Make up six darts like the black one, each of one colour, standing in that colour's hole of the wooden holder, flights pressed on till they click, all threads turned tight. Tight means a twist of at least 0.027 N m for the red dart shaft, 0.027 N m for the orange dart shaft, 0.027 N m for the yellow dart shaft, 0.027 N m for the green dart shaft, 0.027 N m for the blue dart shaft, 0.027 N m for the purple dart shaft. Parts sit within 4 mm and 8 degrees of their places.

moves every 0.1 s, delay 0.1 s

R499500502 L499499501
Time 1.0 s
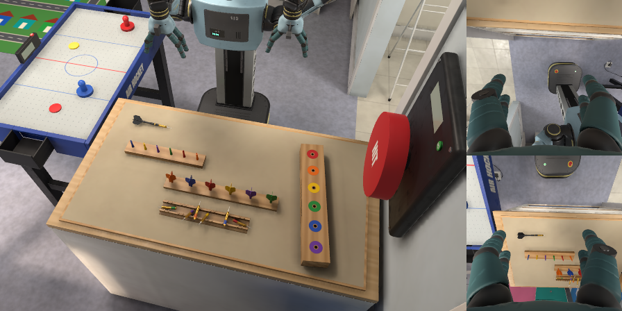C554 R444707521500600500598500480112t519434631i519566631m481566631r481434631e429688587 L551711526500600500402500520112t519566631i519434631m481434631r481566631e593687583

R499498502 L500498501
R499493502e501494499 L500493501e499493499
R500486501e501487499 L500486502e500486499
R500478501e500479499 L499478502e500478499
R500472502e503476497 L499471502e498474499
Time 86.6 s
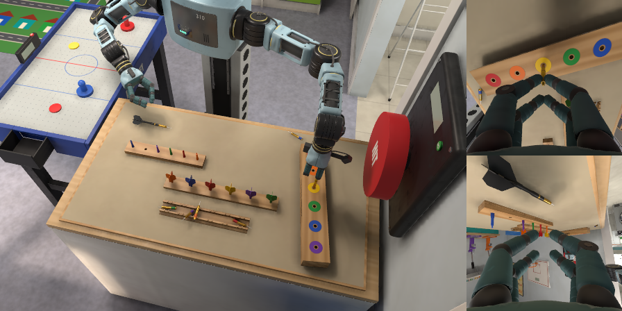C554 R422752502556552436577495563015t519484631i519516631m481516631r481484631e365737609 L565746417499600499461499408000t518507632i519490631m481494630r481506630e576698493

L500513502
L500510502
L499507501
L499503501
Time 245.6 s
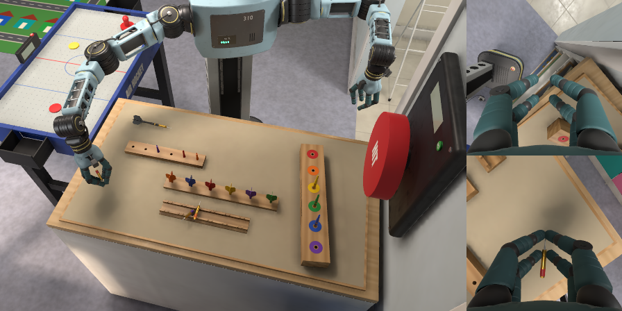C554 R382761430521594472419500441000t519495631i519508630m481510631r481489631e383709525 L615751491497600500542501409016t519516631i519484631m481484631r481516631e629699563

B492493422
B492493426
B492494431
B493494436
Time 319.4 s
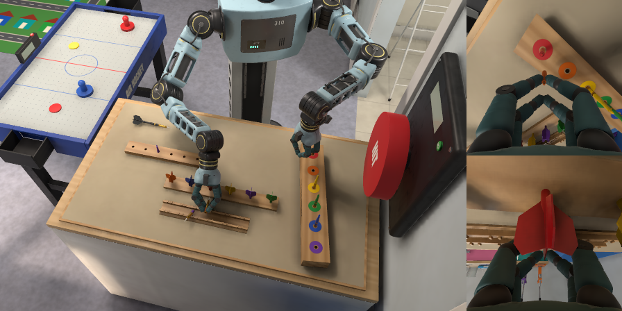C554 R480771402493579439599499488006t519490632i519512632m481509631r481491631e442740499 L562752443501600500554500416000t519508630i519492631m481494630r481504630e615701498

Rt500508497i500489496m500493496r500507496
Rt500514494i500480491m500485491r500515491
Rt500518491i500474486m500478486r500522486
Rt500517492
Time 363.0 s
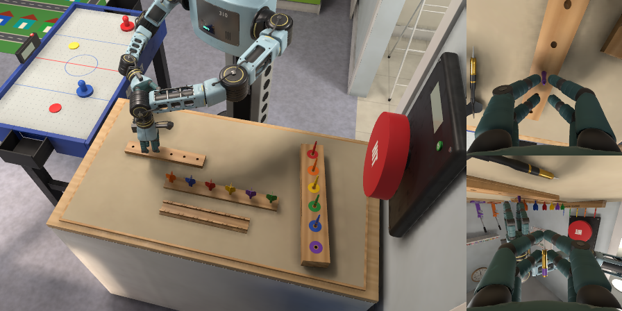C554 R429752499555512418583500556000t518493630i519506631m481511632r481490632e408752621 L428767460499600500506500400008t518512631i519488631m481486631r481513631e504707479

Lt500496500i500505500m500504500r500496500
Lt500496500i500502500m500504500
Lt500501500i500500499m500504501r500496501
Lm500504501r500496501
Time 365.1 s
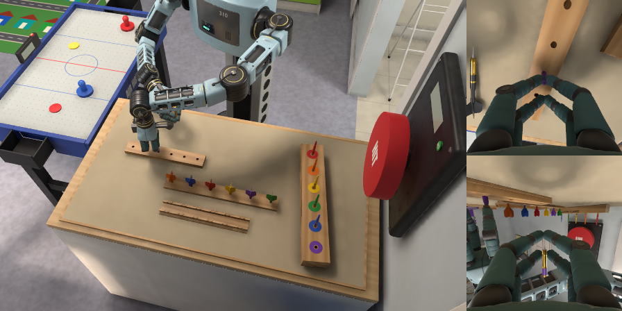C554 R449754485555519418583500556000t518493630i519506631m481511632r481490632e409755605 L429767460499600500506500400000t518508630i519492630m481495630r481506630e504707479

L502478501500496500500
R501500501 L503481501500490500500
L505480502501477500500e504490497
L508477502501464500500e507489495
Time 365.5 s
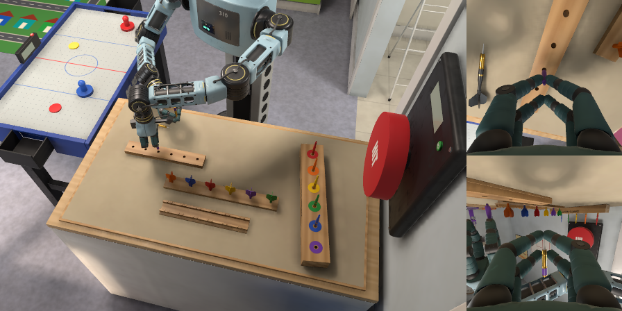C554 R449754485555519418583500556000t518493630i519506631m481511632r481490632e409755605 L429760460499600499513500401000t518508630i519492630m481495630r481506630e504704478

Re502503499 L512474504501451500500e511487492
L515472505501443500500
L518473506501438500500
L519473507501436500500
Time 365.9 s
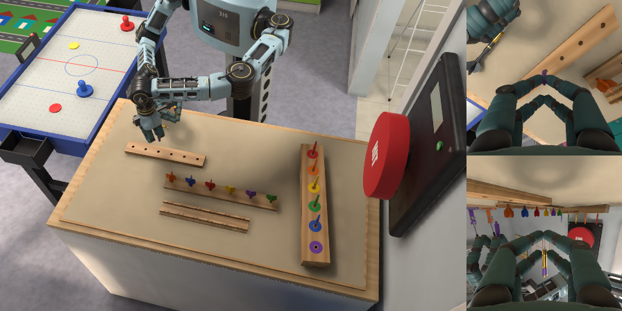C554 R449754485555519418583500556000t518493630i519506631m481511632r481490632e409755605 L433752461499600500565501424000t518508630i519492630m481495630r481506630e508700475

L520476509501435500500e518492491
L520477511501436500500e517491492
L521478513501436499500e517490493
L521478515502435499500
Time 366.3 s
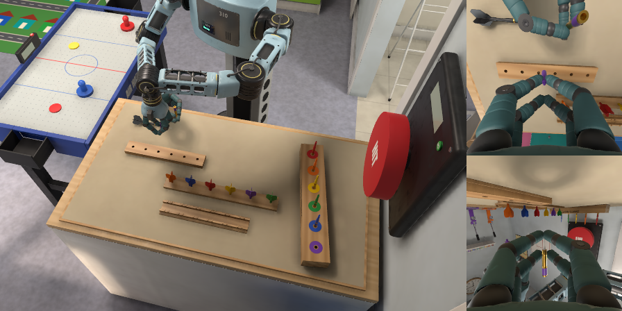C554 R449754485555519418583500556000t518493630i519506631m481511632r481490632e409755605 L439743464499600499599501489000t518508630i519492630m481495630r481506630e515697472

L521478516502435499500
L520480518501435500500
L519481520501435500500
L518482522501435499500e511492497
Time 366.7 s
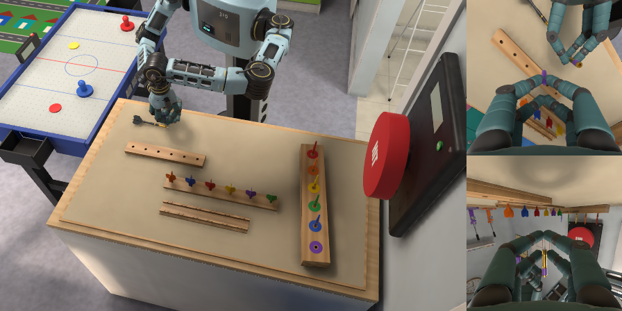C554 R449754485555519418583500556000t518493630i519506631m481511632r481490632e409756605 L446736469499600500579501561000t518508630i519492630m481495630r481506630e521695469

L516482523501435499500
L514483524501436499500
L512485524501436499500
L510486524501435499500
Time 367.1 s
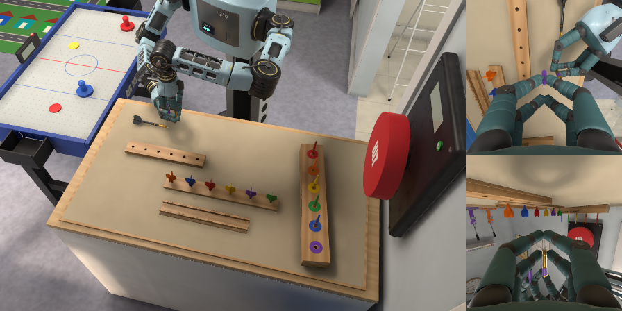C554 R449754485555519418583500556000t518493630i519506631m481511632r481490632e409756605 L451730477499600500515500599000t518508630i519492630m481495630r481506630e525693468

L508487524501435499500e501488501
L506488523501436499500e503479502
L504492520501443499500e503481502
L503496516500451500500e501486502
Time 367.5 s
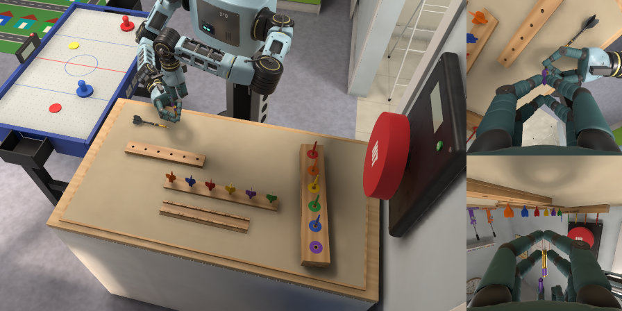C554 R449754485555519418583500556000t518493630i519506631m481511632r481490632e409756605 L454726485500600501443499582000t518508630i519492630m481495630r481506630e527689468

L502500511500466500500
L501502507500479500500
hold
hold
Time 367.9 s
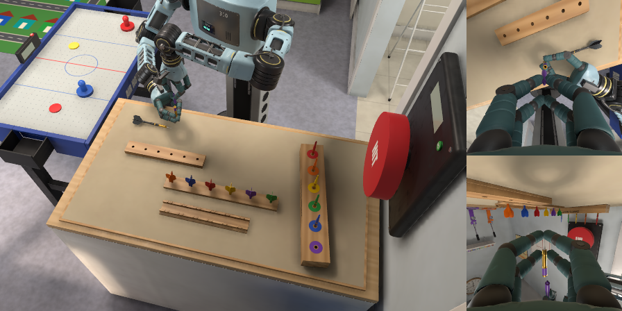C554 R449754485555519418583500556000t518493630i519506631m481511632r481490632e409755605 L454726488500600501416499554000t518508630i519492630m481495630r481506630e527685469

hold
L501500501
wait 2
L500501500500499500500
L500502500t500488494i500522487
L499504499
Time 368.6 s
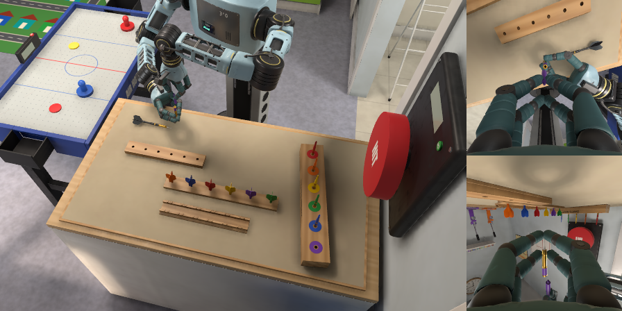C554 R449754485555519418583500556000t518493630i519506631m481511632r481490632e409755605 L454726488500600501415499553000t518508630i519492630m481495630r481506630e527685469

L498505499500499501500
L498505499
L498504499500498501500
hold
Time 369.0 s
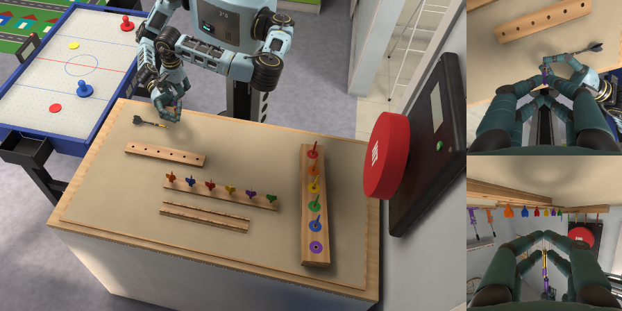C554 R449754485555519418583500556000t518493630i519506631m481511632r481490632e409755605 L453728488499600501414499551000t518509630i519492630m481495630r481506630e527686469

hold
hold
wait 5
L501501501501500501500
hold
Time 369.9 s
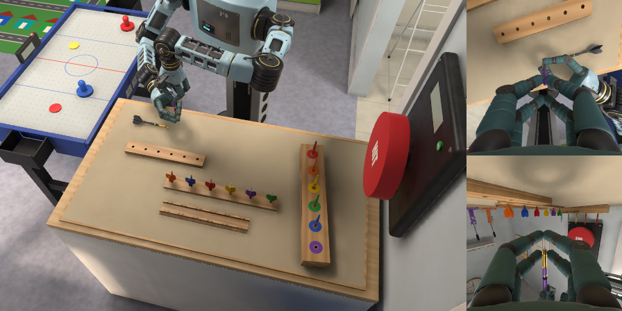C554 R449754485555519418583500556000t518493630i519506631m481511632r481490632e409755605 L453729487499600501414499550000t518509630i519492630m481495630r481506630e527687469

L501502500
L501502500
L501502500500504500500
L503501498500524500500
